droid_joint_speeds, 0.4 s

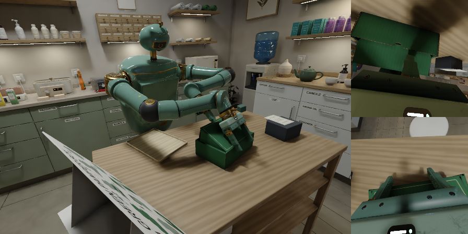R joints 90 7 -80 74 67 -94 -83, 691 -7 74, 62 -1 -78, -3 -100 0, 90. L joints 103 20 -99 124 74 -116 142, 522 33 105, 75 -3 -66, 4 100 -1, 0. Torso joints 209. Camera 922 -598 444, -68 63 -38, 70 72 -5

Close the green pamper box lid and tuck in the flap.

[-0.03, 0.03, -0.06, 0.10, -0.23, 0.06, 0.10, 0.18, -0.05, -0.01, -0.04, 0.02, -0.05, -0.03, 0.06, 1.00, 0.000]
